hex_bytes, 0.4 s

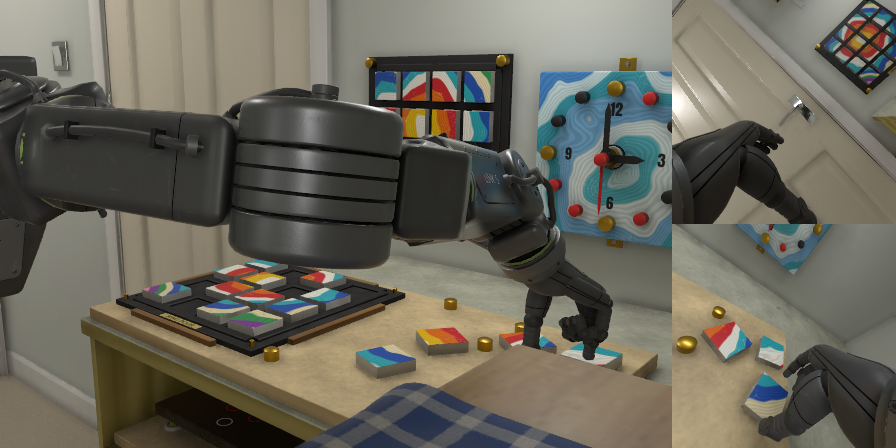R 230 289 696, 0 100 0, 93 0 37, 39, tips 13 4 105, 12 74 105, 6 37 62, -9 34 56, -18 33 50. L -403 213 1304, 48 71 52, -48 71 -52, 81, tips 13 10 103, 18 -89 104, 3 -90 105, -11 -90 102, -24 -88 86. Base. Camera 344, 0 21 98, 100 1 0

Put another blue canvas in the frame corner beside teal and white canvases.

8118148A580080080085D800800800800800800800800800800800800800800800800800800800800800000800800800800800800800800800800800800800800800800800800
